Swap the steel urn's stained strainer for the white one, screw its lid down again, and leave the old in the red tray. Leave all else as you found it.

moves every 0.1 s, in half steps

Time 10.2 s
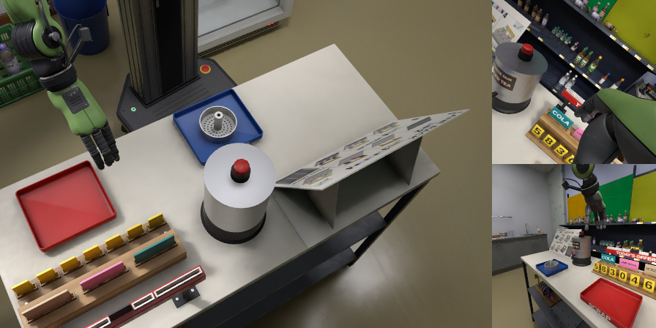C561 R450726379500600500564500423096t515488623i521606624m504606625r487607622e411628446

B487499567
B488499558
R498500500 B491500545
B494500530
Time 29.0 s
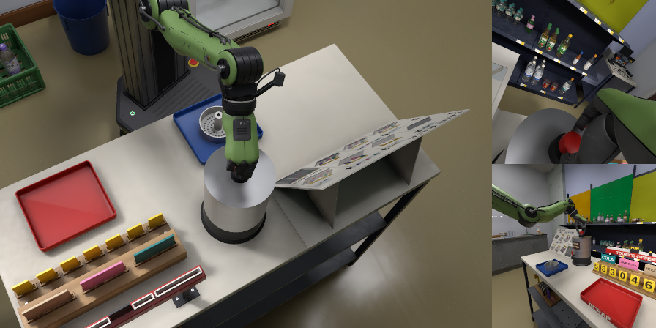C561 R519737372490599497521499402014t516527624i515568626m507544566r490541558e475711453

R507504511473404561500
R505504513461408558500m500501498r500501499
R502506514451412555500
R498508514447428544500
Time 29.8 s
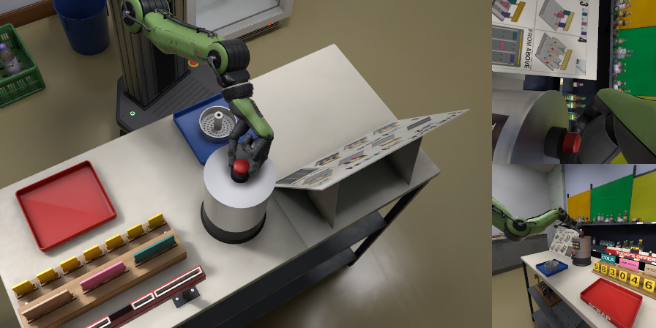C561 R519738373469564430592500460015t516527624i516568626m507545563r489543555e462727464

hold
R500500500504504498500t499512497i501487496
R500498498511512495500t500504499i500496499
R499496494528530483500t500499500i500501500
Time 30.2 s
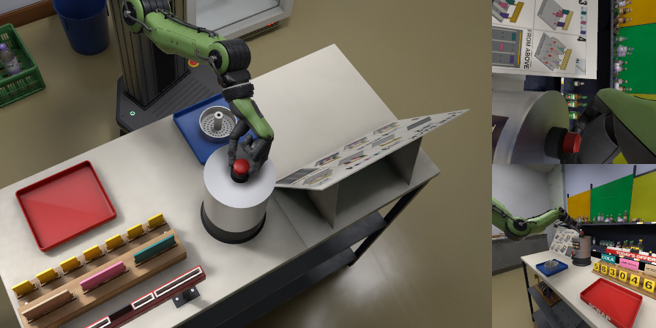C561 R519738373468567433590500457015t516526624i515568625m507545563r489543555e463726463

R499492490544554469500t501498500i501502500
R497492488552572456500t501497500i501503500
R497494488548584449500t500496500i500503500
R493494489539590444500t500496500i500503500
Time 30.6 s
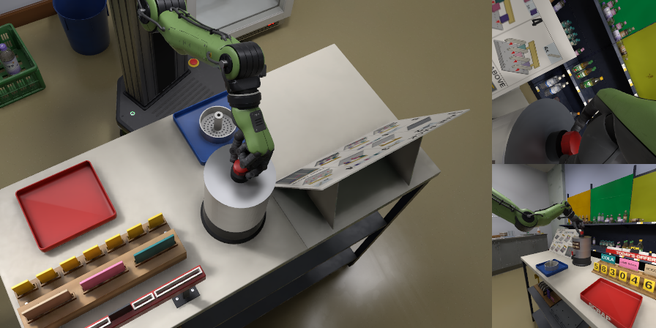C561 R519738372470593477559499419020t516523624i516572626m507545563r489543555e474715456

R491494493527596441500t500498500m500500501r500500501
R488496497515596437500t500499500m500499505r500498505
R490500501503594436500t499499500i499500500m500498507r501497506
R490502503494586435500m500499507r501498507
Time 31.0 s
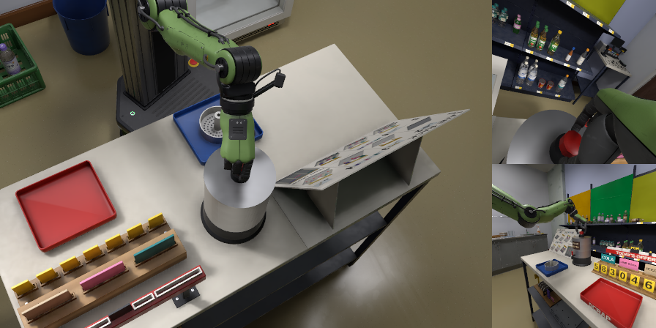C561 R519738372509600499493499400023t516521624i516574625m507543568r490541560e473713453

R489502505486574434500m499500506r500499505
R491502507479554439500r500500504
R493504507478534449500
R496502504485516470500
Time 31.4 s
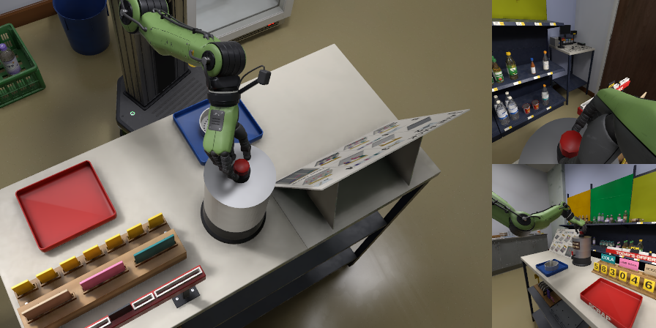C561 R518738372545586475453499412023t515520624i515574625m506543573r490540565e461722459

R500500500495506489500
hold
hold
hold
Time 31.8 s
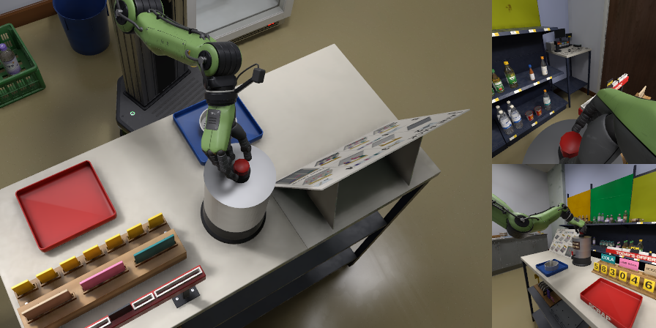C561 R518738372549583472451500413023t515520624i515574626m506543573r490540566e459723459

R500500502
hold
R500500502
hold
R500500502
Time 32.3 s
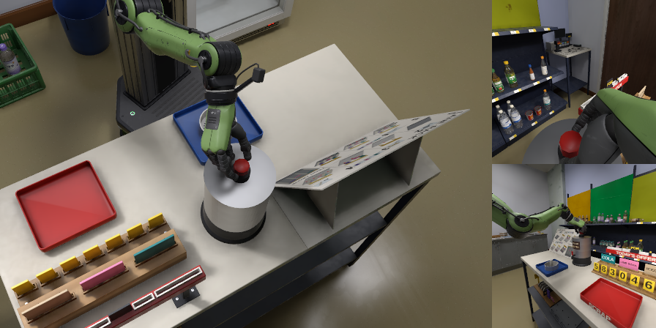C561 R518738372548583473451500413023t515520624i515574626m506543573r490540566e459723459

hold
hold
Rt500504500i500495500
hold
Rt500504500i500494500
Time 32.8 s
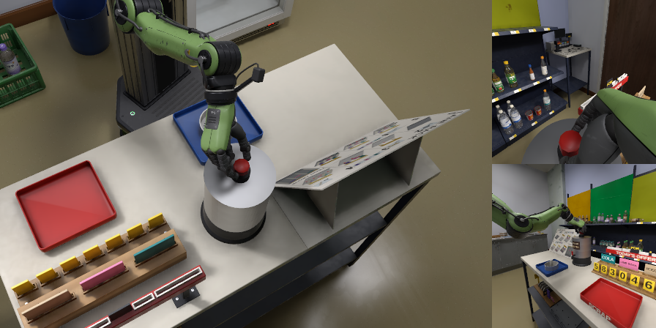C561 R518738373548583473451500413019t515523624i515571626m506543573r490540566e459723460

Rt500503500i500494500
Rt500503500i500499499
Rt500503500i500500499
Rt500505499i501491498
Rt501510498i502484497m500500497r500500497
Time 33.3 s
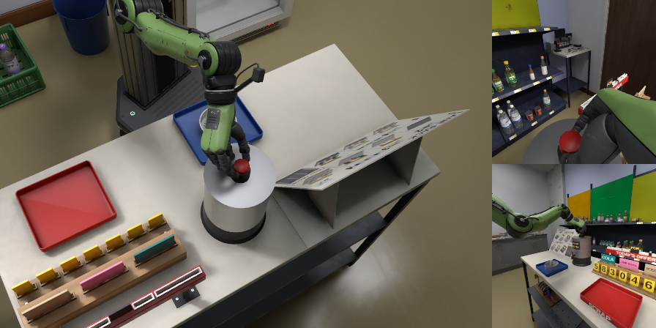C561 R518738373548583473451500413015t515526624i515569625m506543573r490540566e459723460

Rt501515496i502479495
Rm501500497r500500497
R504498500505492513500t501516496m501500497r500500497
R506498497516480536500i503482495m500500497
